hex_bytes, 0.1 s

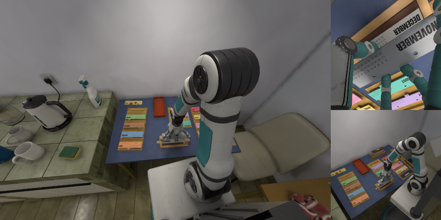R 68 753 396, -1 100 -1, -9 1 100, 49, tips 0 -33 147, 95 -31 142, 19 27 146, -18 26 147, -100 -33 139. Base. Camera 844, 0 77 64, 100 0 0

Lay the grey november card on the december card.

7FF801819800800800C80800800800800800800800800800800800800800800800800800800
